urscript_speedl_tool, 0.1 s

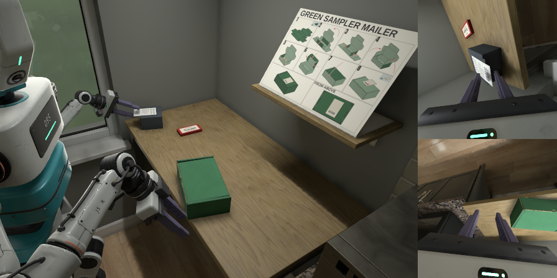R -61 626 506, 52 85 8, -15 0 99, 50. L -367 691 1268, 73 51 45, -52 85 -10, 40. Base. Camera 775, 1 56 83, 100 -2 0

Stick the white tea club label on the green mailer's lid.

speedl(in_tool([0.000, 0.000, 0.000, 0.00, 0.00, 0.00]), a=5) # right
rq_move(156) # right
speedl(in_tool([0.000, 0.000, 0.000, 0.00, 0.00, 0.00]), a=5) # left
rq_move(255) # left
set_base([0.000, 0.000, 0.00])
